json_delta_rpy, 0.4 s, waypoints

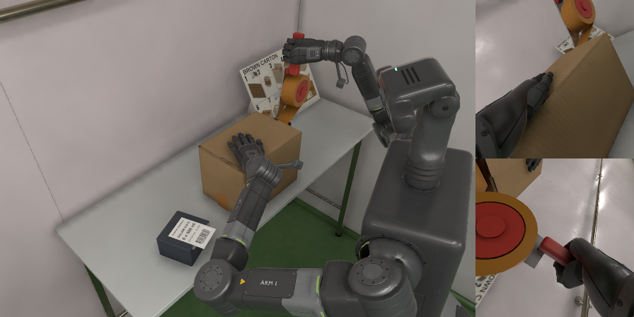R 501 -479 1160, 85 -48 -21, 50 86 6, 0, tips -2 45 118, 20 33 82, 6 35 73, -9 32 69, -20 32 78. L 478 -178 913, 30 -33 -90, -60 67 -45, 28, tips 50 -105 75, 27 -143 98, 5 -153 103, -18 -144 98, -40 -122 87. Base. Camera 78 648 1705, 36 -68 -64, -89 -46 -2

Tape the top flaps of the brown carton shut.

{"right": {"position": {"x": -3.0, "y": 3.1, "z": 22.3}, "rotation": {"roll": 0.6, "pitch": 0.6, "yaw": -0.5}, "thumb": {"thumb_x": 5.7, "thumb_y": 18.7, "thumb_z": -6.3}, "index": {"index_x": -0.1, "index_y": -0.4, "index_z": -0.6}, "middle": {"middle_x": -0.5, "middle_y": 0.4, "middle_z": -4.4}, "ring": {"ring_x": -0.3, "ring_y": 0.4, "ring_z": -5.2}, "little": {"little_x": 3.8, "little_y": -3.8, "little_z": -9.9}}, "left": {"position": {"x": -4.2, "y": 3.2, "z": -20.1}, "rotation": {"roll": 2.8, "pitch": 2.7, "yaw": -0.3}, "grip": 0.13, "thumb": {"thumb_x": 0.4, "thumb_y": 0.0, "thumb_z": 1.0}, "index": {"index_x": -0.1, "index_y": 6.0, "index_z": 6.0}, "middle": {"middle_x": 1.0, "middle_y": 16.3, "middle_z": 14.3}, "ring": {"ring_x": 1.0, "ring_y": 6.6, "ring_z": 6.2}, "little": {"little_x": -1.1, "little_y": -1.1, "little_z": -3.6}}, "base": {"forward": 0.0, "left": -0.1, "turn_left": 0.0}}
